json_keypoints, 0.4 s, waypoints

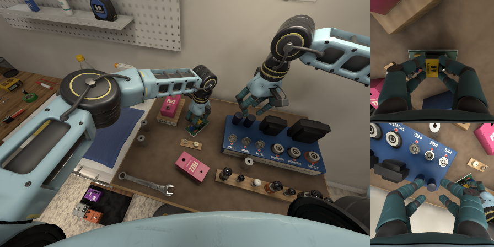R 409 -254 192, 0 0 -100, -4 100 0, 29, tips 19 -23 131, 19 23 131, -19 22 131, -19 -22 131. L 482 -94 42, -1 2 -100, 63 -78 -2, 21, tips 19 18 130, 19 -19 131, -19 -19 130, -19 18 130. Base. Camera 125 -8 551, 56 -5 -83, -9 -100 0
{"right": {"points": [409.2, -253.8, 311.5, 410.5, -278.7, 191.6, 408.3, -229.8, 191.4], "thumb": [18.6, -22.5, 131.1], "index": [18.6, 22.6, 130.6], "middle": [-18.6, 22.1, 130.8], "ring": [-18.6, -22.3, 130.7]}, "left": {"points": [484.0, -96.3, 162.2, 495.1, -110.1, 41.8, 469.5, -78.5, 42.7], "thumb": [18.6, 18.1, 130.1], "index": [18.6, -18.8, 130.6], "middle": [-18.6, -18.5, 130.5], "ring": [-18.6, 18.3, 130.3]}, "base": [0.0, 0.0, 0.000]}

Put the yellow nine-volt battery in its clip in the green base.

{"right": {"points": [409.2, -253.8, 311.5, 410.5, -278.6, 191.6, 408.3, -230.0, 191.4], "thumb": [18.6, -22.2, 131.1], "index": [18.6, 21.9, 130.6], "middle": [-18.6, 21.4, 130.9], "ring": [-18.6, -22.4, 130.6]}, "left": {"points": [483.0, -96.3, 150.9, 489.7, -104.5, 30.7, 473.4, -84.4, 31.2], "thumb": [18.6, 5.2, 125.6], "index": [18.6, 2.3, 122.0], "middle": [-18.6, 2.5, 121.9], "ring": [-18.6, -2.6, 121.8]}}
